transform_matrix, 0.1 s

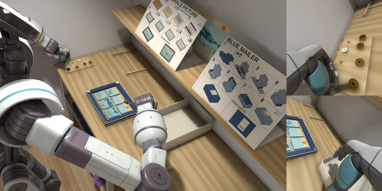R 617 -53 135, 0 1 -100, 82 58 0, 110, tips 22 -7 153, 34 123 155, 9 123 155. L 426 756 15, 0 0 -100, -70 -71 0, 5, tips 24 -38 133, 27 -73 136, 9 -54 85. Base. Camera -26 -972 1342, 40 61 -68, 86 -51 5
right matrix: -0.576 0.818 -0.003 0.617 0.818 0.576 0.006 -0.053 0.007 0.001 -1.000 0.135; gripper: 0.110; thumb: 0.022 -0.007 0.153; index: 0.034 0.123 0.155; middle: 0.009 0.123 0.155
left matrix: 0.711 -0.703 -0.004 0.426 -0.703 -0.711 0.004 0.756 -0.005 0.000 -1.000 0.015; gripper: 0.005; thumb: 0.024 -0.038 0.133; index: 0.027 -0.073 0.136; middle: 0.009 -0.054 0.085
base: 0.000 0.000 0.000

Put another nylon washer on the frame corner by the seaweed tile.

right matrix: -0.576 0.818 -0.003 0.617 0.818 0.576 0.006 -0.052 0.006 0.001 -1.000 0.135; index: 0.033 0.123 0.154
left matrix: 0.711 -0.703 -0.005 0.426 -0.703 -0.711 0.004 0.756 -0.006 0.001 -1.000 0.015; gripper: 0.000; thumb: 0.024 -0.041 0.132; index: 0.028 -0.070 0.135; middle: 0.009 -0.055 0.084
